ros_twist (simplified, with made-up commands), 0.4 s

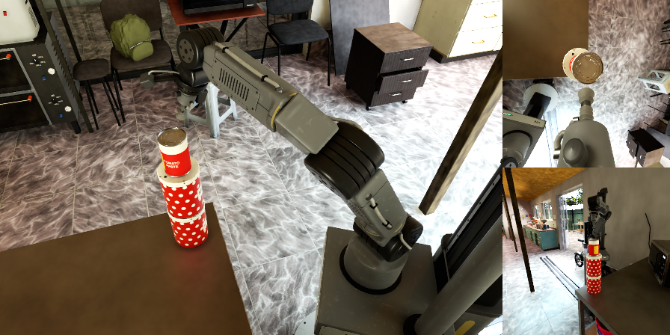R 574 -73 499, 37 -5 -93, 67 -68 31, 40. Base. Camera 252 550 998, 17 -69 -70, -97 -23 0

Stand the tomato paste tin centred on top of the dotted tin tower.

twist: {linear: {x: -0.035, y: 0.004, z: 0.022}, angular: {x: -0.02, y: -0.15, z: 0.00}}
gripper: {position: 0.040}
cmd_vel: {linear: {x: 0.000, y: 0.000}, angular: {z: 0.000}}
